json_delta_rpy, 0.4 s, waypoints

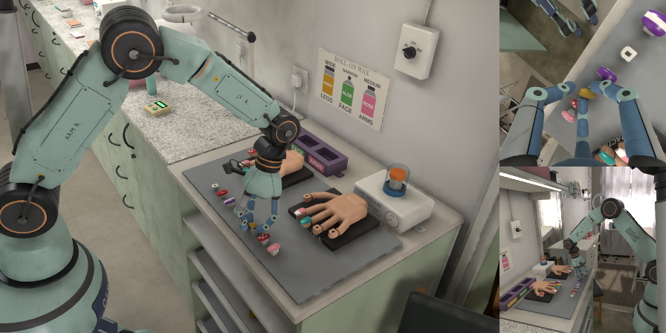R 422 22 932, -27 -15 -95, 85 44 -31, 27, tips 0 -21 147, 19 11 146, -19 11 147. Base. Camera 287 -707 1619, 15 80 -58, 98 -18 -1

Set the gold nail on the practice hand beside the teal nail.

{"arm": {"position": {"x": 0.0, "y": 0.5, "z": -2.4}, "rotation": {"roll": -0.5, "pitch": -0.1, "yaw": 0.0}, "grip": 0.18, "index": {"index_x": -0.4, "index_y": -0.6, "index_z": 0.0}, "middle": {"middle_x": 0.7, "middle_y": -0.5, "middle_z": -0.3}}, "base": {"forward": -0.2, "left": -0.1, "turn_left": 0.0}}
